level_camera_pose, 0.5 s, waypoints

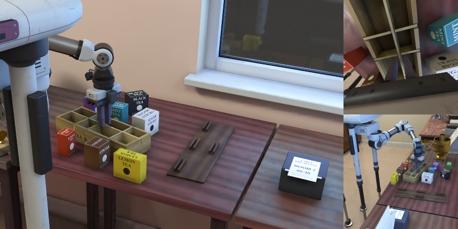R -184 679 1423, 2 100 -1, 59 -1 81, 18. Base. Camera 750, 2 41 91, 100 -5 0
R454670606502600499559499581018 B500500500

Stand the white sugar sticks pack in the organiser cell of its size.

R471657615502600499555500583066
